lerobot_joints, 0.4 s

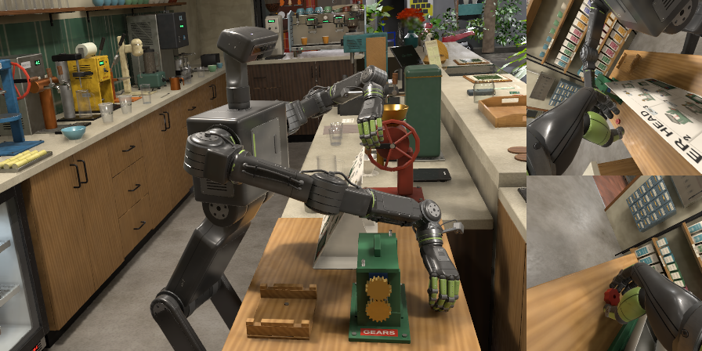R joints 74 -7 -105 42 -128 86 -83, 586 -55 21, -15 -18 -97, 75 -66 1, 32, tips 15 23 124, 21 70 126, 4 70 125, -12 70 122, -28 72 110. L joints 111 97 -88 123 131 -81 -64, 301 312 322, 22 -6 -97, 3 100 -5, 25, tips 15 -27 124, 21 -67 126, 3 -67 125, -13 -67 121, -27 -69 109. Torso joints 451. Base. Camera 861 -1384 767, -47 84 -28, 88 47 -7
{"right_j1.pos": 74.0, "right_j2.pos": -6.6, "right_j3.pos": -105.4, "right_j4.pos": 42.3, "right_j5.pos": -128.0, "right_j6.pos": 86.1, "right_j7.pos": -83.5, "right_grip.pos": 33, "right_thumb_x.pos": 15.0, "right_thumb_y.pos": 23.3, "right_thumb_z.pos": 124.3, "right_index_x.pos": 21.2, "right_index_y.pos": 70.3, "right_index_z.pos": 125.6, "right_middle_x.pos": 3.6, "right_middle_y.pos": 70.1, "right_middle_z.pos": 125.4, "right_ring_x.pos": -12.3, "right_ring_y.pos": 69.7, "right_ring_z.pos": 121.8, "right_little_x.pos": -27.8, "right_little_y.pos": 72.3, "right_little_z.pos": 109.6, "left_j1.pos": 111.3, "left_j2.pos": 96.6, "left_j3.pos": -87.9, "left_j4.pos": 123.0, "left_j5.pos": 130.8, "left_j6.pos": -81.3, "left_j7.pos": -64.2, "left_grip.pos": 26, "left_thumb_x.pos": 14.8, "left_thumb_y.pos": -27.0, "left_thumb_z.pos": 124.2, "left_index_x.pos": 21.3, "left_index_y.pos": -66.7, "left_index_z.pos": 125.6, "left_middle_x.pos": 3.4, "left_middle_y.pos": -66.6, "left_middle_z.pos": 125.4, "left_ring_x.pos": -12.6, "left_ring_y.pos": -66.9, "left_ring_z.pos": 121.3, "left_little_x.pos": -27.4, "left_little_y.pos": -69.3, "left_little_z.pos": 109.5, "t1.pos": 451.2, "forward.pos": 0.0, "left.pos": 0.0, "turn_left.pos": 0.0}

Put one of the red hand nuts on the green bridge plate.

{"right_j1.pos": 74.3, "right_j2.pos": -6.3, "right_j3.pos": -105.3, "right_j4.pos": 43.2, "right_j5.pos": -127.9, "right_j6.pos": 86.5, "right_j7.pos": -83.2, "right_grip.pos": 14, "right_thumb_x.pos": 17.2, "right_thumb_y.pos": 50.2, "right_thumb_z.pos": 115.3, "right_index_x.pos": 20.1, "right_index_y.pos": 56.9, "right_index_z.pos": 121.7, "right_middle_x.pos": 4.6, "right_middle_y.pos": 64.4, "right_middle_z.pos": 123.5, "right_ring_x.pos": -12.4, "right_ring_y.pos": 66.2, "right_ring_z.pos": 121.8, "right_little_x.pos": -27.8, "right_little_y.pos": 68.2, "right_little_z.pos": 109.6, "left_j1.pos": 111.3, "left_j2.pos": 96.6, "left_j3.pos": -87.9, "left_j4.pos": 123.0, "left_j5.pos": 130.8, "left_j6.pos": -81.2, "left_j7.pos": -64.2, "left_grip.pos": 26, "left_thumb_x.pos": 14.8, "left_thumb_y.pos": -26.7, "left_thumb_z.pos": 124.2, "left_index_x.pos": 21.3, "left_index_y.pos": -67.0, "left_index_z.pos": 125.7, "left_middle_x.pos": 3.5, "left_middle_y.pos": -66.7, "left_middle_z.pos": 125.4, "left_ring_x.pos": -12.6, "left_ring_y.pos": -67.6, "left_ring_z.pos": 121.7, "left_little_x.pos": -27.7, "left_little_y.pos": -68.8, "left_little_z.pos": 109.5, "t1.pos": 451.2, "forward.pos": 0.2, "left.pos": 0.0, "turn_left.pos": 0.0}
